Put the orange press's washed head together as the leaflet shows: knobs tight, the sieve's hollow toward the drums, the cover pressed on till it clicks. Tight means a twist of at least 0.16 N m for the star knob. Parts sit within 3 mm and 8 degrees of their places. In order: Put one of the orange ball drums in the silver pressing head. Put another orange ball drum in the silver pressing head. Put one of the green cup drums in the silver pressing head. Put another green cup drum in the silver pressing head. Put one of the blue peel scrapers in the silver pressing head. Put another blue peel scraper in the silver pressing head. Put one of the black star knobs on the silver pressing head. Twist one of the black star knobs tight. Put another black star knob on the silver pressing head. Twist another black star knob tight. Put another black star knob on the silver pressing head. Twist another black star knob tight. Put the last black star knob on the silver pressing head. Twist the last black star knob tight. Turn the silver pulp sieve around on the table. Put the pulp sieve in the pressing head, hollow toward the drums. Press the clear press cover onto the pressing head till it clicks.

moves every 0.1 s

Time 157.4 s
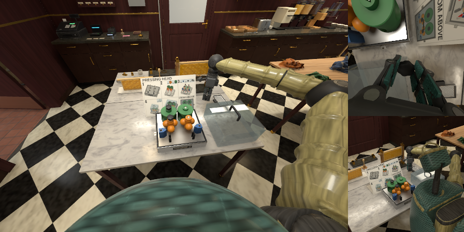C546 R557627419494599489523512597035e641563337

R482497489505466505500
R482497490506466505500
R482497490506466505500
R483497490506466504500
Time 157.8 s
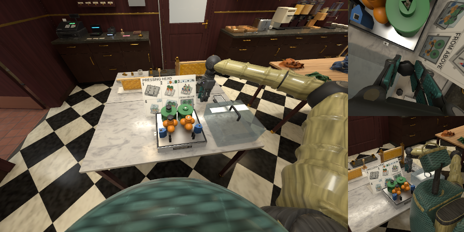C546 R550625414491599494470503595035e642564336

R483497490507466503500e500505500
R483497490507466503500
R483497489507466503500
R483496490507466502500
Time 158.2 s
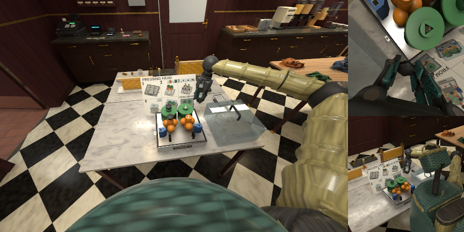C546 R542623410489599500426492567035e642564336

R483497490507466501500
R482497490507466501500e500504501
R483497490508466501500
R483497490508466501500
